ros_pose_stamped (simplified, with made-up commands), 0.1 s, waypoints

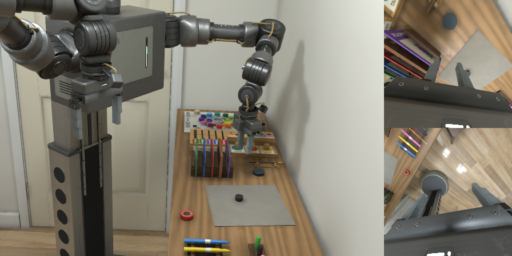R 361 -349 406, 0 0 -100, 0 -100 0, 110. L 408 303 133, 0 0 -100, 91 -42 0, 40. Base. Camera 1106 -1029 833, -53 75 -39, 81 59 5
right_pose: {position: {x: 0.3607, y: -0.3486, z: 0.4060}, orientation: {x: 1.000, y: 0.000, z: 0.000, w: 0.000}}
right_gripper: {position: 0.1100}
left_pose: {position: {x: 0.4079, y: 0.3031, z: 0.1331}, orientation: {x: -0.842, y: -0.539, z: 0.000, w: 0.002}}
left_gripper: {position: 0.0401}
base: {forward: 0.0000, left: 0.0000, turn_left: 0.000}

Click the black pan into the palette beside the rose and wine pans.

right_pose: {position: {x: 0.3607, y: -0.3486, z: 0.4056}, orientation: {x: 1.000, y: 0.000, z: 0.000, w: 0.000}}
left_pose: {position: {x: 0.4415, y: 0.2298, z: 0.1318}, orientation: {x: -0.840, y: -0.543, z: 0.000, w: 0.003}}
base: {forward: 0.0000, left: 0.0000, turn_left: 0.001}
